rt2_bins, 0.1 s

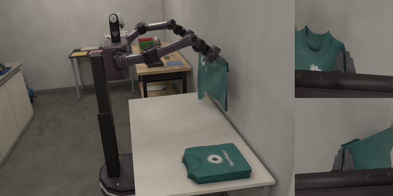R 761 -342 539, 82 0 -58, -57 0 -82, 3. L 760 290 541, 82 0 -57, 57 -1 82, 3. Base. Camera 131 -1911 1048, 6 91 -41, 99 -10 -7

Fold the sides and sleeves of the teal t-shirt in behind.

0 122 128 122 128 128 128 255 123 128 122 128 128 128 255 128 128 128
